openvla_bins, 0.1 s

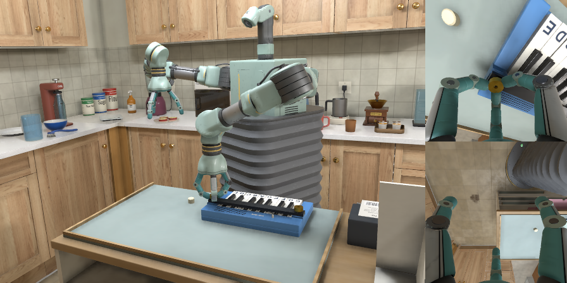R -212 -120 1524, 4 97 23, 55 17 -82, 142, tips 0 -82 147, 71 41 147, -71 41 147. L 4 181 1158, 4 97 23, 84 -16 52, 18, tips 0 18 132, 12 -14 131, -13 -8 131. Base. Camera 505, -4 -97 -23

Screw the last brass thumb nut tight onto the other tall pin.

128 128 128 128 128 128 255 128 128 128 128 128 128 128 128 128 128 129 128 129 133 129 6 128 128 128 128 128 128 128 128 128 128 128 128
